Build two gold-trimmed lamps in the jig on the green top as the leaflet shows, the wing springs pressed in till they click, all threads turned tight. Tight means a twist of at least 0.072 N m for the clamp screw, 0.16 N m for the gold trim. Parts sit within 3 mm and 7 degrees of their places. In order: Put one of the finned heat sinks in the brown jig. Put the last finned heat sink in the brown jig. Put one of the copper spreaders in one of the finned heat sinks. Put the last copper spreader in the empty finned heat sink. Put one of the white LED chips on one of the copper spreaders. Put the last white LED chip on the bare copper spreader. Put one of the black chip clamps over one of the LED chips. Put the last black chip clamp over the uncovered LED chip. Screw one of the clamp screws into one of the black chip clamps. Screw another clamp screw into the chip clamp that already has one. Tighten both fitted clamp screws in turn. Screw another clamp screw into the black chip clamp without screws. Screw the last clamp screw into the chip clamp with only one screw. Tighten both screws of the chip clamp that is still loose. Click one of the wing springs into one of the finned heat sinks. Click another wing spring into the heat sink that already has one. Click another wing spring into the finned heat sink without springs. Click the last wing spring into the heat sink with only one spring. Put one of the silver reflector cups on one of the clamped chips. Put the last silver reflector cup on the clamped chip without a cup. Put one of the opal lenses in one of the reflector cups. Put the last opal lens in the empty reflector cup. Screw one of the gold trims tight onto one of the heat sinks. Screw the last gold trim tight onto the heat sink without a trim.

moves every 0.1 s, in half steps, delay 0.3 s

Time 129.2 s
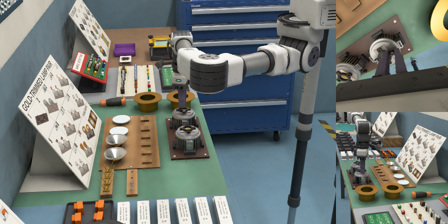C526 R509668607500600500492500600014e524603517

R500502500500386500500
R500502500500386500500
R500502500502386499500
R500502500502386499500
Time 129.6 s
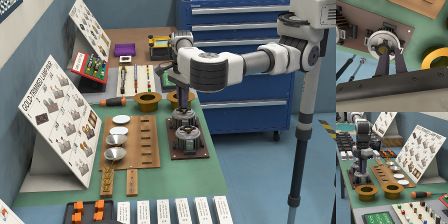C526 R509668607500600500427500569014e524602517

R500502500500386500500
R500502500500386500500e501498497
R502502499500386500500
R502502499499386498500
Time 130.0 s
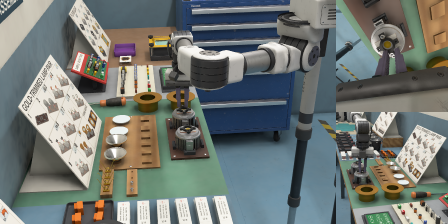C526 R509668607500600501400500493014e524601517

R502502499499386498500
R500502500500386500500
R500502500500386500500
R500502500500386500500
